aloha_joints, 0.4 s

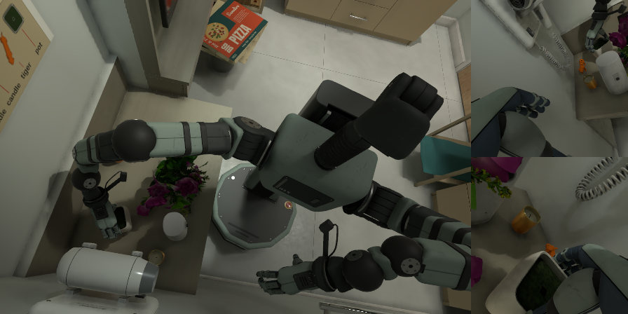R joints 132 37 -48 89 -62 -24 -66, 414 -468 106, 0 1 -100, 74 67 1, 77, tips 13 -7 104, 17 82 105, 3 83 105, -11 83 102. L joints 157 33 70 129 39 -23 -11, 338 -1 357, -11 -13 -99, -77 64 0, 81, tips 13 10 103, 18 -89 104, 3 -89 105, -11 -90 102. Torso joints 680. Base. Camera 391 -196 1007, -37 -2 -93, -42 90 14
[2.742, 0.575, 1.223, 2.247, 0.677, -0.397, -0.188, 1.00, 0.013, 0.010, 0.103, 0.018, -0.089, 0.104, 0.003, -0.089, 0.105, -0.011, -0.090, 0.102, 2.296, 0.641, -0.840, 1.557, -1.087, -0.417, -1.155, 0.95, 0.013, -0.007, 0.104, 0.017, 0.082, 0.105, 0.003, 0.083, 0.105, -0.011, 0.083, 0.102, 0.680, 0.000, 0.000, 0.000]

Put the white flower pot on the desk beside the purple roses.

[2.742, 0.576, 1.224, 2.249, 0.677, -0.396, -0.187, 1.00, 0.013, 0.010, 0.103, 0.018, -0.089, 0.104, 0.003, -0.089, 0.105, -0.011, -0.090, 0.102, 2.324, 0.643, -0.858, 1.540, -1.098, -0.445, -1.136, 0.77, 0.011, 0.027, 0.106, 0.017, 0.062, 0.105, 0.003, 0.070, 0.104, -0.011, 0.078, 0.103, 0.680, 0.000, 0.000, 0.000]
